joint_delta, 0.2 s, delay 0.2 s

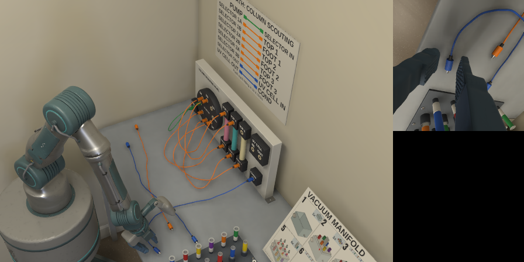R joints 70 27 136 61 22 -43, 243 -338 50, 34 3 -94, 93 8 35, 30. Torso joints 161. Base. Camera -201 -1169 1451, 44 58 -69, 79 -61 0

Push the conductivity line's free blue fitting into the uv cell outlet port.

R502509501522494476500 B500500500
